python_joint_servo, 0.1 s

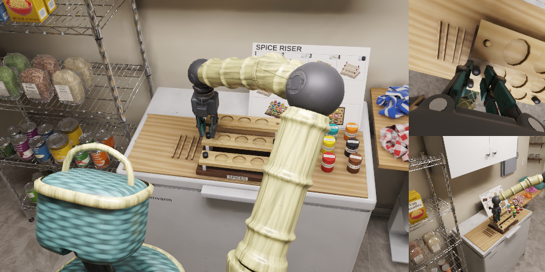R joints 141 20 37 99 -41 -64 50, 742 -95 140, 0 0 -100, -11 -99 1, 26. Torso joints 496. Camera -277 -271 1077, 72 14 -68, 11 -99 -8
arm.servo_j([2.462, 0.349, 0.650, 1.722, -0.724, -1.115, 0.871])
arm.gripper.move(0.026)
torso.move(0.496)

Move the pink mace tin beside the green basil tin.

arm.servo_j([2.481, 0.368, 0.671, 1.700, -0.719, -1.169, 0.829])
arm.gripper.move(0.056)
